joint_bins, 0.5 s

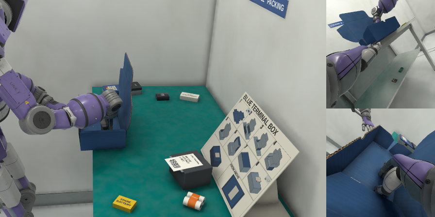R joints 37 14 -38 79 57 -76 -62, 407 -6 838, 1 -4 -100, -4 100 -4, 32, tips 15 24 124, 21 71 125, 4 72 125, -12 73 121. L joints -15 19 18 68 116 -65 -123, 229 271 733, 42 -39 -82, -59 56 -57, 30, tips 56 -104 74, 26 -143 97, 4 -153 102, -18 -145 98. Torso joints 530. Base. Camera 337 -1369 1646, 20 87 -45, 98 -19 6

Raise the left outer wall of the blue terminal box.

128 128 128 128 128 128 128 90 128 128 128 128 128 128 128 128 128 128 128 128 144 133 119 117 129 133 132 78 128 128 128 128 128 128 128 128 128 128 128 128 128 128 128 128
